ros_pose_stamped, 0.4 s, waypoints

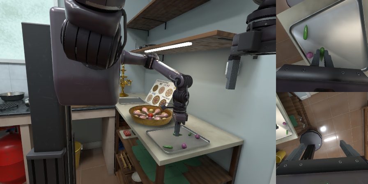R 421 -292 374, 0 0 -100, 0 -100 0, 110. L 459 103 61, 0 0 -100, 25 97 0, 13. Base. Camera 120 -542 410, 17 97 -19, 99 -16 5
right_pose: {position: {x: 0.4208, y: -0.2921, z: 0.3736}, orientation: {x: -1.000, y: 0.000, z: 0.001, w: 0.001}}
right_gripper: {position: 0.1100}
left_pose: {position: {x: 0.4592, y: 0.1033, z: 0.0611}, orientation: {x: -0.128, y: -0.992, z: -0.002, w: 0.003}}
left_gripper: {position: 0.0125}
base: {forward: 0.0000, left: 0.0000, turn_left: 0.000}

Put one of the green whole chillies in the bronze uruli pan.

right_pose: {position: {x: 0.4208, y: -0.2927, z: 0.3733}, orientation: {x: -1.000, y: 0.000, z: 0.001, w: 0.000}}
left_pose: {position: {x: 0.4568, y: 0.1419, z: 0.0961}, orientation: {x: -0.195, y: -0.981, z: 0.000, w: 0.003}}
left_gripper: {position: 0.0104}
base: {forward: -0.0001, left: 0.0002, turn_left: 0.000}
